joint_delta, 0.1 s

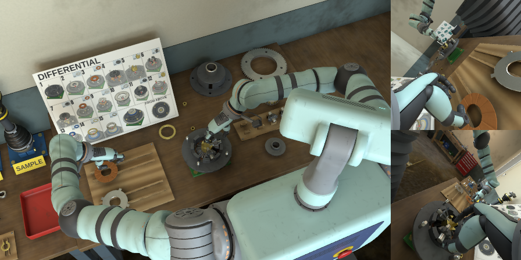R joints 68 38 -75 101 97 -54 -5, 401 23 116, 1 1 -100, -1 100 1, 28, tips 12 12 104, 12 68 105, 6 38 54. L joints 44 58 -51 56 147 -88 -76, 475 366 40, 0 -9 -100, 0 100 -9, 18, tips 14 -18 91, 14 -61 92, 5 -36 62. Torso joints 301. Base. Camera -156 301 1180, 49 -18 -85, -37 -93 -1

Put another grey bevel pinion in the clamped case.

R505530523481642437338499t501500500i500500500m500499506 L500500500500499500501501t500500500i500500500m500500500 B500500500
